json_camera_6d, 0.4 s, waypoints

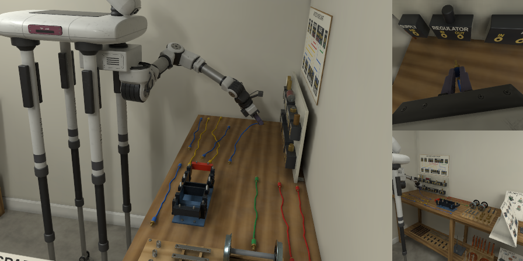R 324 -44 1860, 59 69 41, 20 37 -91, 12. Base. Camera 717, 4 -93 -37
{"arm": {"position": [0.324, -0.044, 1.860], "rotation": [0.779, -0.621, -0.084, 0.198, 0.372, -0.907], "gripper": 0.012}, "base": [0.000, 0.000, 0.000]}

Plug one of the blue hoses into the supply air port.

{"arm": {"position": [0.355, -0.080, 1.971], "rotation": [0.791, -0.541, -0.284, -0.077, 0.374, -0.924], "gripper": 0.000}, "base": [0.000, 0.000, 0.000]}
